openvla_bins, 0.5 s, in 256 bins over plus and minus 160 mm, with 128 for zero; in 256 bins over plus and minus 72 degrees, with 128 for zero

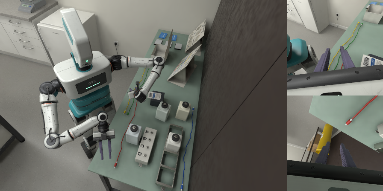R -233 383 1066, 7 99 10, 98 -8 18, 36. L -83 -51 1380, -25 -24 94, 95 -27 18, 36. Base. Camera 1217, 5 -65 -76

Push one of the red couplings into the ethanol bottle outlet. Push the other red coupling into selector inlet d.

161 150 188 133 145 144 72 153 154 219 126 150 165 71 128 128 128
